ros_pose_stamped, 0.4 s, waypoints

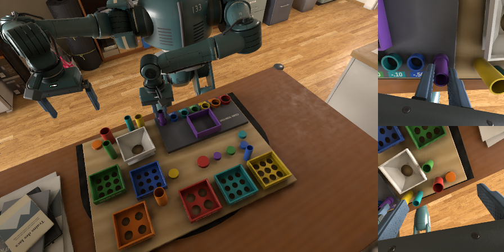R 420 -372 254, 0 0 -100, 0 -100 0, 110. L 342 -138 88, 0 0 -100, -4 -100 0, 21. Base. Camera 913 -119 683, -63 9 -77, 21 98 -5
right_pose: {position: {x: 0.4200, y: -0.3716, z: 0.2540}, orientation: {x: -1.000, y: 0.000, z: 0.000, w: 0.000}}
right_gripper: {position: 0.1100}
left_pose: {position: {x: 0.3420, y: -0.1376, z: 0.0875}, orientation: {x: -1.000, y: 0.019, z: -0.002, w: 0.001}}
left_gripper: {position: 0.0212}
base: {forward: 0.0000, left: 0.0000, turn_left: 0.000}

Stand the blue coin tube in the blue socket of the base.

right_pose: {position: {x: 0.4212, y: -0.3710, z: 0.2542}, orientation: {x: -1.000, y: 0.000, z: 0.000, w: 0.000}}
left_pose: {position: {x: 0.3420, y: -0.1376, z: 0.0895}, orientation: {x: -1.000, y: 0.019, z: -0.004, w: 0.000}}
left_gripper: {position: 0.0342}
base: {forward: 0.0007, left: 0.0003, turn_left: 0.000}
